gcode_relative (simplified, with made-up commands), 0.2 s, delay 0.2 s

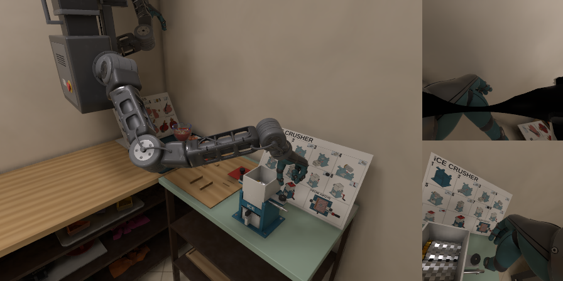R 372 -747 1087, 3 3 -100, 94 -33 2, 38, tips 15 21 124, 24 74 125, 6 73 125, -10 41 66. L 532 393 1544, 0 0 -100, -100 0 0, 96, tips 15 12 123, 21 -106 124, 4 -106 125, -13 -107 122. Base. Camera -262 -1113 1551, 57 70 -42, 77 -63 0

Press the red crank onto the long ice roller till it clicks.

T1 G91 G1 X2.2 Y13.6 Z6.1 A0.0 B0.0 C0.0 S28.9
T1 M100 (thumb) 0.3 4.6 0.0
T1 M100 (index) 0.1 -4.7 0.0
T1 M100 (middle) -0.3 -5.6 0.0
